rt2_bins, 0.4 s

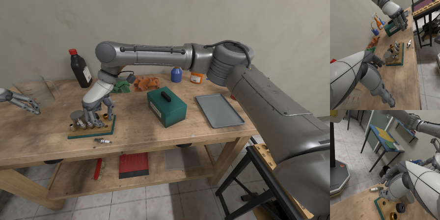R 511 166 282, 0 0 -100, -58 81 0, 19, tips 16 33 135, 26 68 135, 6 68 135, -11 44 72. L 539 475 302, 1 0 -100, -58 82 -1, 104, tips 9 10 133, 25 -112 135, 6 -113 135, -11 -113 131. Base. Head -8 42. Camera 138 -8 646, 73 -10 -67, -14 -99 0

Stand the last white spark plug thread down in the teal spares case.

0 122 136 114 129 128 188 208 128 128 128 128 128 128 128 128 128 128 128 128 128 128 128 128 128 128 0 128 128 128 128 128 128 128 128 128 128 128 128 128 128 128 128 128
